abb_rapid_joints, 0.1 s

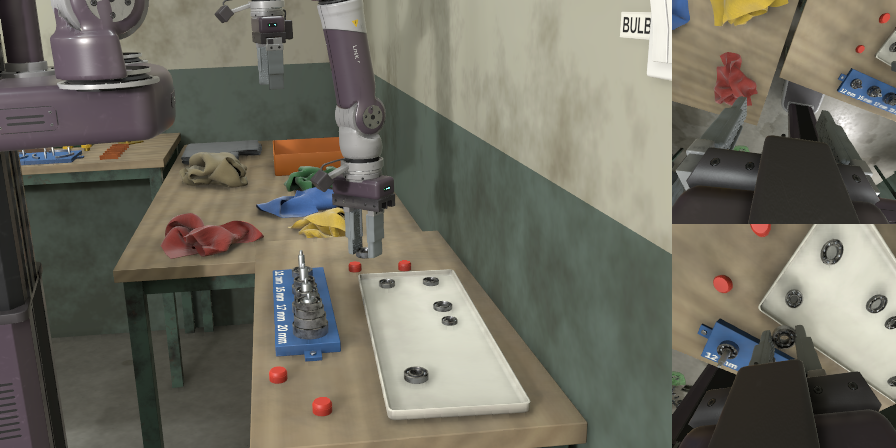R joints -15 67 8 95 -2 10 -19, 441 -87 78, 1 0 -100, 58 -81 1, 30. L joints 11 3 31 112 0 33 -11, 361 250 332, 0 0 -100, 0 -100 0, 94. Torso joints 919. Base. Camera 82 -1241 473, 25 93 -28, 96 -27 -4
T_ROB_R: MoveAbsJ [-15.1,66.7,8.4,94.6,-1.7,9.8,-19.0], vmax, fine, tool0;
T_ROB_R: g_MoveTo 30.2;
T_ROB_L: MoveAbsJ [11.2,2.8,31.3,112.4,-0.4,33.2,-10.9], vmax, fine, tool0;
T_ROB_L: g_MoveTo 94.0;
Set_torso [918.8];
Set_base [0.0,0.0,0.0];

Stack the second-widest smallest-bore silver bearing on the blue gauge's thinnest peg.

T_ROB_R: MoveAbsJ [-20.8,63.1,11.0,100.3,-0.5,5.6,-14.5], vmax, fine, tool0;
T_ROB_R: g_MoveTo 18.5;
T_ROB_L: MoveAbsJ [11.3,2.7,31.3,112.5,-0.3,33.1,-11.0], vmax, fine, tool0;
